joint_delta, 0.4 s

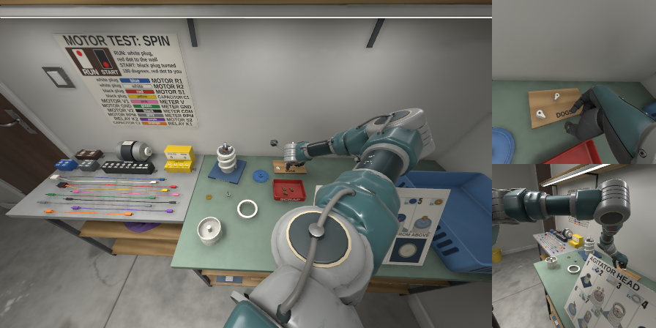R joints 73 104 -115 94 37 -51 125, 251 -690 77, 14 -7 -99, -13 -99 5, 10, tips 15 29 124, 16 65 125, 7 44 74, -10 40 66, -22 39 60. Torso joints 768. Base. Head -55 45. Camera 97 -73 692, 40 -58 -71, -82 -57 0

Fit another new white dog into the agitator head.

R478456477346385773411499t500500500i500500500m500500499r500500500l501501499 B500500500
